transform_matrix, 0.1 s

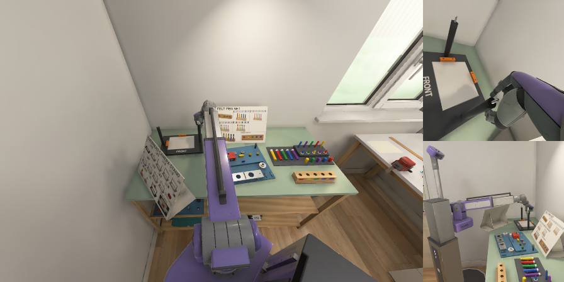R 647 -471 1021, 0 0 -100, 99 -16 0, 9, tips 13 28 121, 19 70 122, 6 35 80, -8 31 74, -18 32 65. Base. Head -49 44. Camera 11 107 1667, 48 -54 -69, -75 -66 0
matrix: 0.163 0.987 0.001 0.647 0.987 -0.163 -0.002 -0.471 -0.002 0.001 -1.000 1.021; gripper: 0.009; thumb: 0.013 0.028 0.121; index: 0.019 0.070 0.122; middle: 0.006 0.035 0.080; ring: -0.008 0.031 0.074; little: -0.018 0.032 0.065
base: 0.000 0.000 0.000
head: -0.847 0.759

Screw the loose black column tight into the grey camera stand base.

gripper: 0.000; thumb: -0.001 0.036 0.121; index: 0.032 0.063 0.122; little: -0.017 0.032 0.064
